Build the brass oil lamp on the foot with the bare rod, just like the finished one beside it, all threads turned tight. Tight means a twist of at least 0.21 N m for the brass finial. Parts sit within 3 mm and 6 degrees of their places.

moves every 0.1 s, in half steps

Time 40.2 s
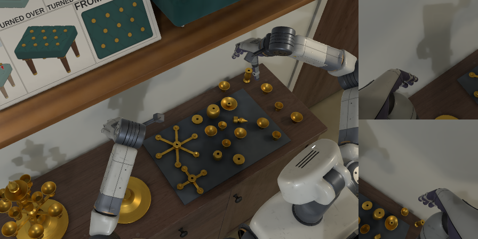C556 R557756481500600500446500584096t515488623i521606624m504606625r487607622l472604602e645746463 L457775417500600500554500416096t515512623i521394624m504394625r487393622l472396602e450771329

hold
L505488491
L514468478
L529458455504500494500
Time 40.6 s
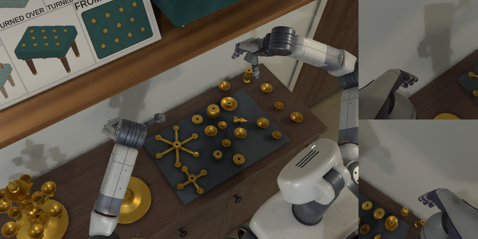C556 R557756481500600500446500584096t515488623i521606624m504606625r487607622l472604602e645746463 L458772415500600500554500416096t515512623i521394624m504394625r487393622l472396602e450770328

L542464431509500487500
L551478411514500478500
L555490403517500474500
L556496400518500472500
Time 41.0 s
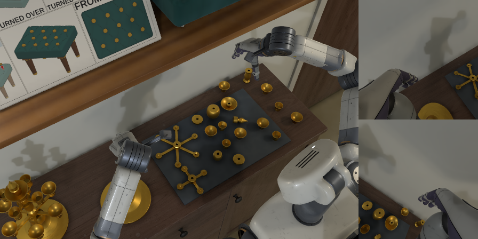C556 R557756481500600500446500584096t515488623i521606624m504606625r487607622l472604602e645746463 L469767398514599510554501416096t515512623i521394624m504394625r487393622l472396602e450770314

L556500404518500472500
L547500422513500476500
L535500443509500482500
L518500469506500488500
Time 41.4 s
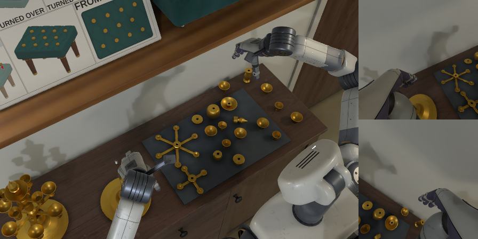C556 R558755480500600500446500584096t515488623i521606624m504606625r487607622l472604602e645746463 L478767385527595518555501416096t515512623i521394624m504394625r487393622l472396602e455770292

hold
hold
hold
R500512496 L500500500
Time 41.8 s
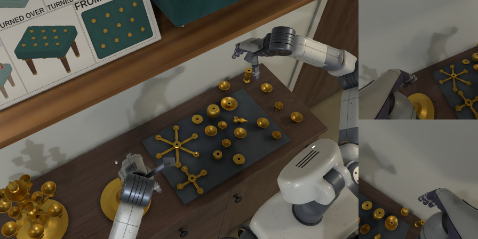C556 R557756481500600500446500584096t515488623i521606624m504606625r487607622l472604602e645746463 L478767384529594519555500416096t515512623i521394624m504394625r487393622l472396602e457769288

R499528489499500503500
R499554479496500506500
R498576472495500507500
R497594466494500510500
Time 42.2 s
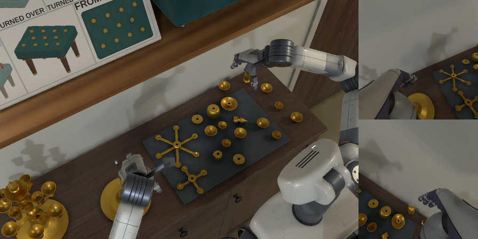C556 R557767476497600498446500584096t515488623i521606624m504606625r487607622l472604602e648750464 L478767384529594519555500416096t515512623i521394624m504394625r487393622l472396602e457769288

R495602462494500510500
R496604460494500510500
R496604460494500510500
R497598461494500510500
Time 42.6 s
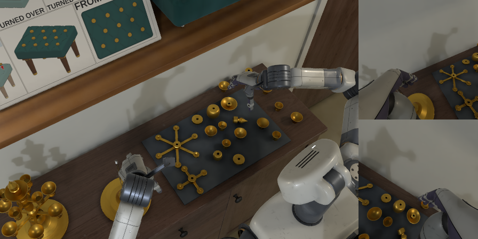C556 R556787468490599494446499584096t515488623i521606624m504606625r487607622l472604602e654760464 L478767384529594519555500416096t515512623i521394624m504394625r487393622l472396602e457769288

R496590464494500510500
R499568474495500507500
R499546483495500504500
R498522492
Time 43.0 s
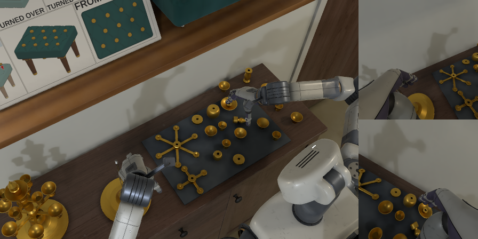C556 R555799464485598491446500584096t515488623i521606624m504606625r487607622l472604602e657767464 L478767384529594519555500416096t515512623i521394624m504394625r487393622l472396602e457769288

hold
hold
hold
R500498500
R500492500e502486499 L500494500e500490500
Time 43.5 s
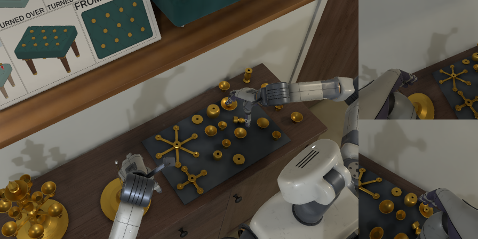C556 R555800463485598491446500584096t515488623i521606624m504606625r487607622l472604602e657768464 L478767384529594519555500416096t515512623i521394624m504394625r487393622l472396602e457769288

R500482500e502476499 L500482500e500480500
R500470500e502466499 L500470500e500468500
R500460500e502460499 L500460500e500458500
R500448500e500452500 L500448500e498452505
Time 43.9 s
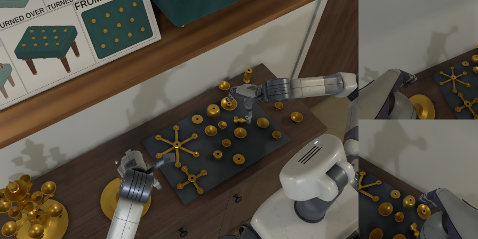C556 R555793463485598491446500584096t515488623i521606624m504606625r487607622l472604602e657762464 L478761384529594519555500416096t515512623i521394624m504394625r487393622l472396602e457764288

R500440500e500448500 L500440500e495450509
R500442500e500448500 L500442500e495452509
R500450500e500452500 L500450500e499452503
R500454500e502454499 L500454500e500452500
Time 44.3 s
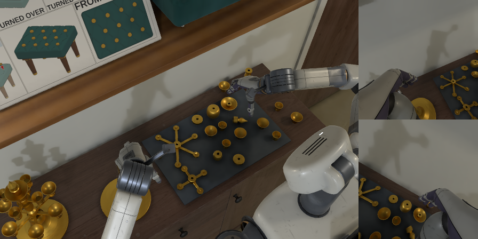C556 R555782463485598491446500584096t515488623i521606624m504606625r487607622l472604602e657752464 L478750384529594519555500416096t515512623i521394624m504394625r487393622l472396602e456754290

R500460500e502458499 L500460500e499456498
R500462500e502460499 L500462500e500460500
R500466500e502464499 L500466500e499462498
R500464500e500464500 L500464500e500464500
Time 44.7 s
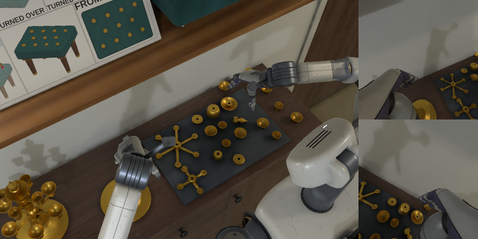C556 R555775463485598491446500584096t515488623i521606624m504606625r487607622l472604602e657744464 L478742384529594519555500416096t515512623i521394624m504394625r487393622l472396602e456746290

R500466500e500466500 L499466498e500464500
R500464500e500464500 L500464500e500464500
R500460500e500462500 L500460500e500460500
R500460500e502462499 L500460500e499458498
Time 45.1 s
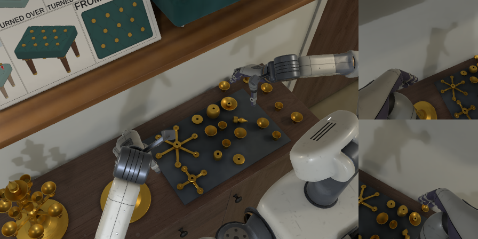C556 R555767463485598491446500584096t515488623i521606624m504606625r487607622l472604602e657737464 L478735384529594519555500416096t515512623i521394624m504394625r487393622l472396602e456739290

R500460500e500460500 L500460500e500460500
R500462500e500462500 L500462500e498464501
R500462500e502462499 L500462500e498462501
R500462500e502462499 L500462500e499460498
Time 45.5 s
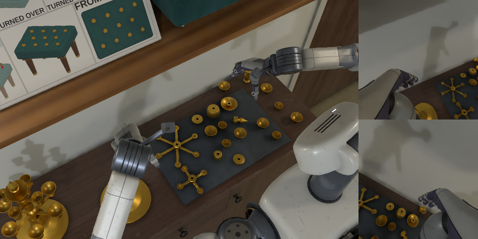C556 R555760463485598491446500584096t515488623i521606624m504606625r487607622l472604602e657729464 L478727384529594519555500416096t515512623i521394624m504394625r487393622l472396602e456732290

R500464500e502462499 L500464500e499460498
R500466500e502464499 L500466500e500462496
R500474500e502468499 L500476500e502462490
L500488500e505474491
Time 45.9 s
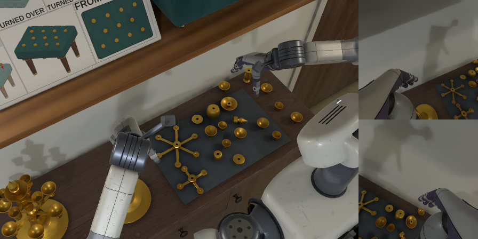C556 R555754463485598491446500584096t515488623i521606624m504606625r487607622l472604602e657722464 L478722384529594519555500416096t515512623i521394624m504394625r487393622l472396602e456724289

hold
hold
hold
hold
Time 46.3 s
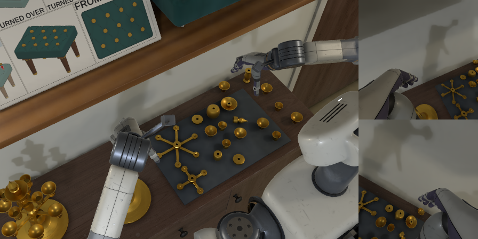C556 R555754463485598491446500584096t515488623i521606624m504606625r487607622l472604602e657721464 L478722384529594519555500416096t515512623i521394624m504394625r487393622l472396602e457723288

hold
B500503503
B500515512
B500531526
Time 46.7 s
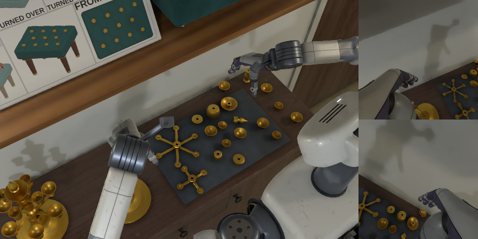C556 R551754462485598490444500583096t515488623i521606624m504606625r487607622l472604602e654721463 L476721381528594519556500417096t515512623i521394624m504394625r487393622l472396602e456723285

B501546538
B502553545
B503553544
B504545538
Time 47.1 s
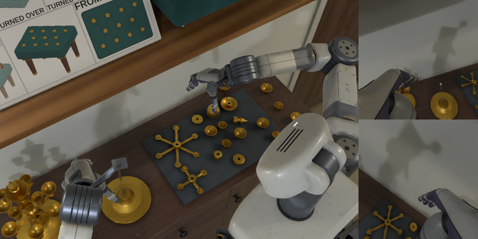C556 R515754442488599489434500575096t515488623i521606624m504606625r487607622l472604602e621721459 L450722353526594523566500425096t515512623i521394624m504394625r487393622l472396602e446723259

B504530526
B502513512
hold
hold
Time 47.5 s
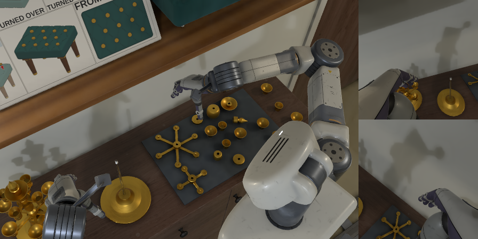C556 R508754438488599488432500573096t515488623i521606624m504606625r487607622l472604602e607721457 L446722347525594524569500427096t515512623i521394624m504394625r487393622l472396602e442723248

hold
hold
hold
hold
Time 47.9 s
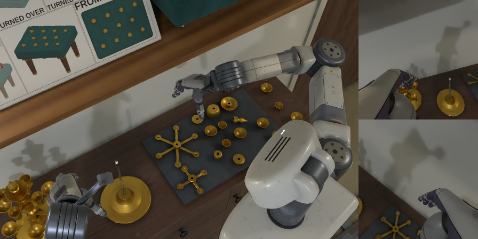C556 R508754438487598488432500573096t515488623i521606624m504606625r487607622l472604602e608721457 L446722347525594524569500427096t515512623i521394624m504394625r487393622l472396602e442723249

hold
hold
hold
hold
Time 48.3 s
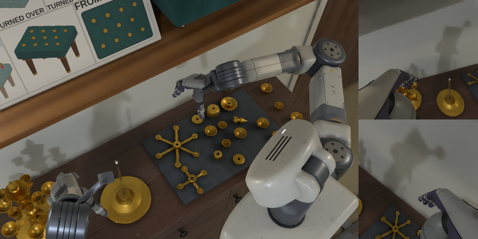C556 R508754438487598488432500573096t515488623i521606624m504606625r487607622l472604602e608721457 L447721347525594523569500427096t515512623i521394624m504394625r487393622l472396602e442723248

L491494491
L483484484
L467466469
L455452457
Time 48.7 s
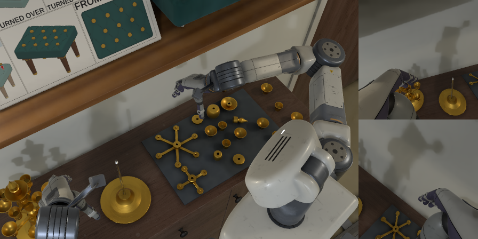C556 R508754438487598488432500573096t515488623i521606624m504606625r487607622l472604602e608721457 L442717343525594524569500427096t515512623i521394624m504394625r487393622l472396602e443722247

L445444449
L447446450
L457458461
L473472475
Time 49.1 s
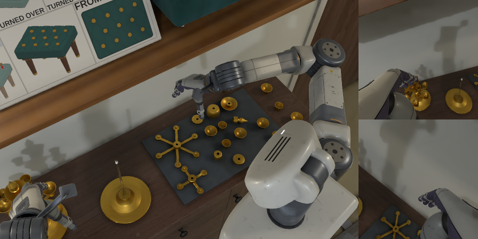C556 R508754438487598488432500573096t515488623i521606624m504606625r487607622l472604602e608721457 L433708334525594524569500427096t515512623i521394624m504394625r487393622l472396602e444722246

L486486489
L496496497
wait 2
R499500498
R497502495495500503500
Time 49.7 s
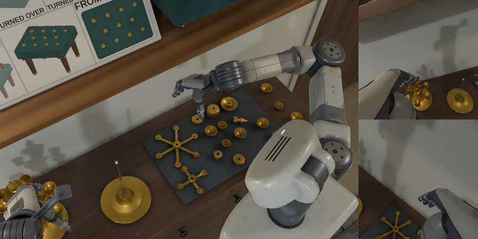C556 R508754438487598488432500573096t515488623i521606624m504606625r487607622l472604602e608721457 L432707333525594524569500427096t515512623i521394624m504394625r487393622l472396602e443722247

R493504486487502504500
R491506476477506509500
R485508465468508511500
R482508453458512514500
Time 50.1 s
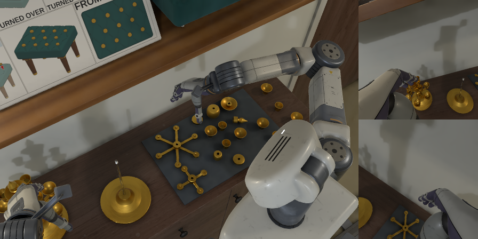C556 R506755433482595476434507575096t515488623i521606624m504606625r487607622l472604602e608723457 L432707333525594524569500427096t515512623i521394624m504394625r487393622l472396602e443722247

R478504444447514514500
R474498437436518515500
R474492431424522516500
R474482431415528516500
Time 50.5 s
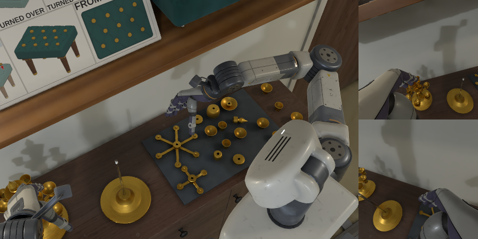C556 R501754420468575442441532574096t515488623i521606624m504606625r487607622l472604602e608729457 L432707333525594524569500427096t515512623i521394624m504394625r487393622l472396602e443722247

R473470433405532514500
R473458440396534510500
R473446453385536504500e512552492
R475436470376540499500e513556489
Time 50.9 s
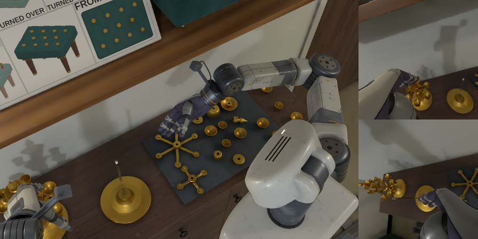C556 R496746408450530419451567555096t515488623i521606624m504606625r487607622l472604602e610737456 L432707333525594524569500427096t515512623i521394624m504394625r487393622l472396602e443722247

R476430492367542495500e515558486
R480430514361540491500e519556484
R482434542352540487500e522556481
R485446567347538482500e521552479
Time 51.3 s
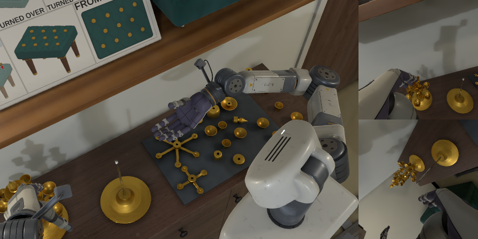C556 R490728410426457448462590479096t515488623i521606624m504606625r487607622l472604602e613748453 L432707333525594524569500427096t515512623i521394624m504394625r487393622l472396602e443722247

R492460590345534481500e526554475
R499480609338532482500e529554473
R507504621337530483500e530552470
R513530629334528486500e531550467
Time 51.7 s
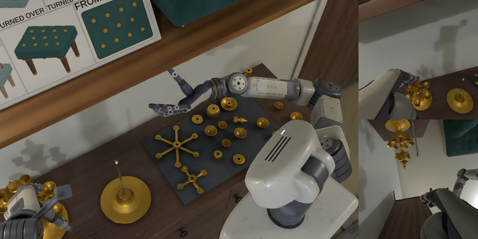C556 R488723432415452522459533415096t515488623i521606624m504606625r487607622l472604602e618757448 L432707333525594524569500427096t515512623i521394624m504394625r487393622l472396602e443722247

R523552631334526491500
R532574627338526495500
R541592618343528500500
R548606606347532504500e536536463
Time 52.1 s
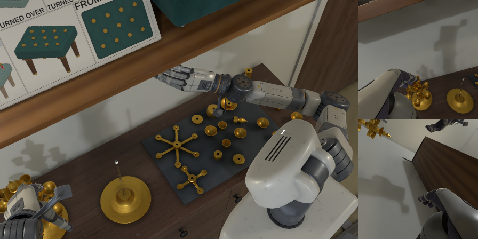C556 R494738459422508563444446437096t515488623i521606624m504606625r487607622l472604602e625765441 L432707333525594524569500427096t515512623i521394624m504394625r487393622l472396602e444722247

R556618590353534508500e536530463
R562622575361538511500e536524465
R566622559370540511500e534522464
R568618545380542513500e533518467
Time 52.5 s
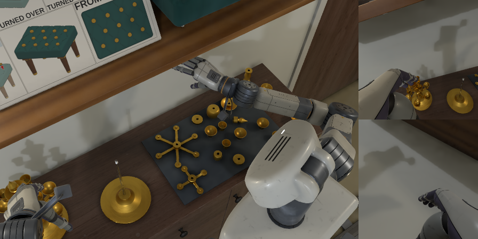C556 R506763474434559546444420522096t515488623i521606624m504606625r487607622l472604602e632770434 L432707333525594524569500427096t515512623i521394624m504394625r487393622l472396602e444722247

R568614532391542512500e531514467
R568608521401544512500e528512471
R563596512413542508500e526508475
R559586503424540508500e523506478
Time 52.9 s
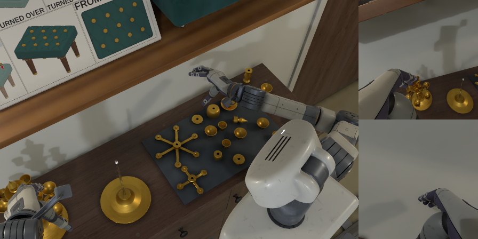C556 R520785478437576517465453581096t515488623i521606624m504606625r487607622l472604602e638773428 L432707333525594524569500427096t515512623i521394624m504394625r487393622l472396602e444722247

R555574498434538505500e522504481
R548560495446532503500e518502482
R541548494457528503500e514502487
R532538493468522502500e511500490
